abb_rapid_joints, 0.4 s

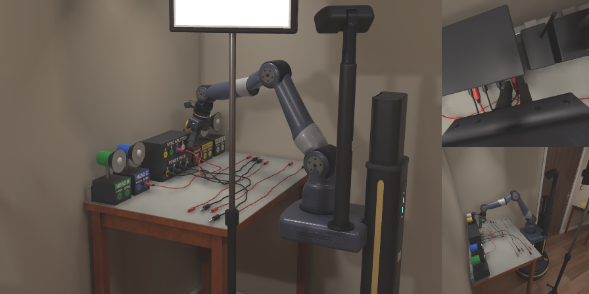R joints 11 40 63 4 59 -13, 655 -96 916, 32 0 -95, 2 -100 0, 16. Torso joints 382. Base. Camera -655 2156 1563, 45 -86 -25, -89 -46 0
MoveAbsJ [10.5,40.2,63.0,4.0,58.6,-13.1], vmax, fine, tool0;
g_MoveTo 16.3;
Set_torso [382.4];
Set_base [0.0,0.0,0.0];

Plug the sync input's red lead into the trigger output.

MoveAbsJ [10.9,39.7,62.9,4.1,59.3,-13.6], vmax, fine, tool0;
g_MoveTo 28.3;
Set_base [-0.3,0.0,0.0];
